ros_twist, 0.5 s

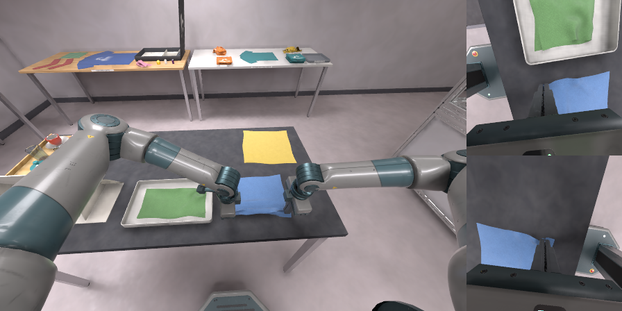R 460 -245 19, 10 0 -99, -99 -1 -10, 2. L 458 -1 18, 10 0 -99, 99 0 10, 3. Base. Camera 136 -5 684, 70 -3 -71, -5 -100 0

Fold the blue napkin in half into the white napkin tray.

right_twist: {linear: {x: -0.012, y: 0.000, z: -0.010}, angular: {x: 0.00, y: -0.06, z: 0.00}}
right_gripper: {position: 0.003}
left_twist: {linear: {x: -0.013, y: 0.000, z: -0.009}, angular: {x: -0.01, y: -0.04, z: 0.00}}
left_gripper: {position: 0.003}
cmd_vel: {linear: {x: 0.000, y: 0.000}, angular: {z: 0.000}}
